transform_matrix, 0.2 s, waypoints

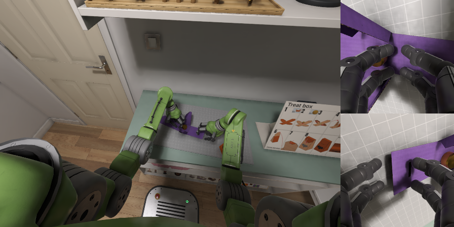R 483 -141 836, 11 36 -93, 29 88 38, 40, tips 19 -28 146, 18 28 147, -18 28 147, -18 -28 147. L 536 17 826, -12 -36 -93, 29 88 -37, 9, tips 18 12 147, 18 -12 147, -18 -11 146, -18 12 147. Base. Camera 106 10 1532, 58 9 -81, 15 -99 0
right matrix: -0.950 0.291 0.114 0.483 0.312 0.879 0.361 -0.141 0.005 0.379 -0.926 0.836; gripper: 0.040; thumb: 0.019 -0.028 0.146; index: 0.018 0.028 0.147; middle: -0.018 0.028 0.147; ring: -0.018 -0.028 0.147
left matrix: -0.951 0.287 -0.118 0.536 0.310 0.882 -0.356 0.017 0.002 -0.375 -0.927 0.826; gripper: 0.009; thumb: 0.018 0.012 0.147; index: 0.018 -0.012 0.147; middle: -0.018 -0.011 0.146; ring: -0.018 0.012 0.147
base: 0.000 0.000 0.000

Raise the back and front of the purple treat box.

right matrix: -0.950 0.290 0.116 0.483 0.312 0.879 0.360 -0.140 0.002 0.378 -0.926 0.829; gripper: 0.035; thumb: 0.019 -0.027 0.146; index: 0.018 0.026 0.147; middle: -0.018 0.026 0.147; ring: -0.018 -0.026 0.147
left matrix: -0.950 0.290 -0.116 0.535 0.313 0.881 -0.356 0.015 -0.001 -0.374 -0.927 0.820; gripper: 0.008; index: 0.018 -0.012 0.146; middle: -0.018 -0.012 0.147; ring: -0.018 0.012 0.146
